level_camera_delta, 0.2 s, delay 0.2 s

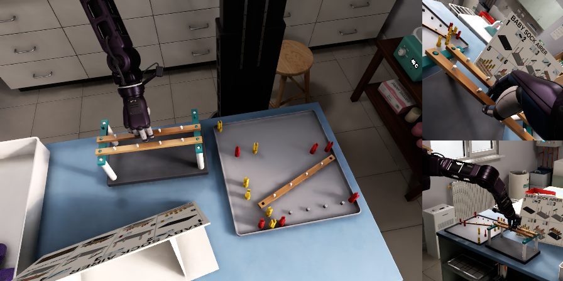R -189 663 447, 2 100 -1, 19 -2 -98, 13, tips 13 25 104, 20 50 106, 5 49 105, -8 35 51, -18 34 46. Base. Camera 809, -2 84 53, 100 3 0

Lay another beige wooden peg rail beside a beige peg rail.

R500499500500500500505t501497500i500503500m500503500r500499501l500500500 B500500500
